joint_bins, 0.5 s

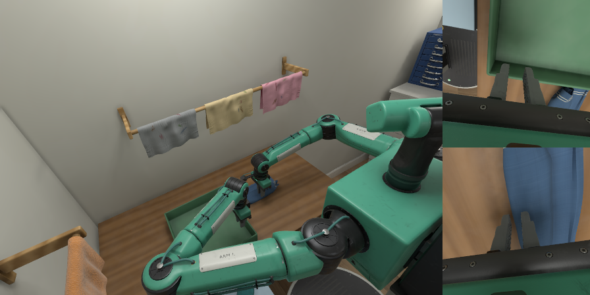R joints 85 4 -101 86 85 -78 -5, 534 102 829, 1 0 -100, 100 -2 1, 16. L joints 94 73 -101 136 85 -84 -29, 397 311 913, 0 0 -100, 100 -2 0, 22. Torso joints 596. Base. Camera -103 559 1730, 74 -32 -60, -48 -87 -13

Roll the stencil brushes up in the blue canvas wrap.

126 127 127 127 126 130 128 36 128 128 128 128 128 128 128 51 128 128 128 128
